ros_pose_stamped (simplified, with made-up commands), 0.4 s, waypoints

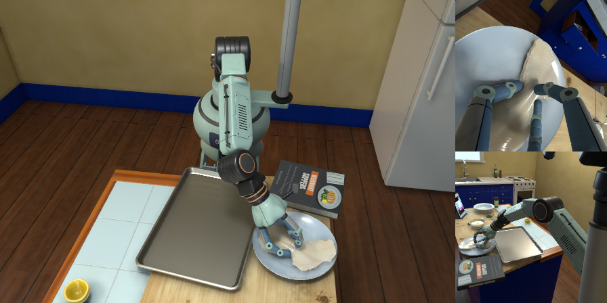R 662 257 945, 27 63 -73, 96 -13 24, 29, tips 0 -25 147, 12 7 143, -16 23 146. Camera 1304 168 1744, -78 -10 -62, -14 99 1
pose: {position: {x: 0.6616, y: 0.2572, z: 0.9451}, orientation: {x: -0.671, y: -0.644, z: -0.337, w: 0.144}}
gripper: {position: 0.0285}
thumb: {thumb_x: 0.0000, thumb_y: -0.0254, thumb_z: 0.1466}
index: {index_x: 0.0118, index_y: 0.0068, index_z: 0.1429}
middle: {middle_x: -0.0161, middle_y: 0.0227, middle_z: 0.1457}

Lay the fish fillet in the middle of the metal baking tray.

pose: {position: {x: 0.6617, y: 0.2583, z: 0.9473}, orientation: {x: -0.671, y: -0.645, z: -0.336, w: 0.143}}
gripper: {position: 0.0148}
thumb: {thumb_x: 0.0000, thumb_y: -0.0154, thumb_z: 0.1437}
index: {index_x: 0.0105, index_y: 0.0062, index_z: 0.1421}
middle: {middle_x: -0.0101, middle_y: 0.0062, middle_z: 0.1419}
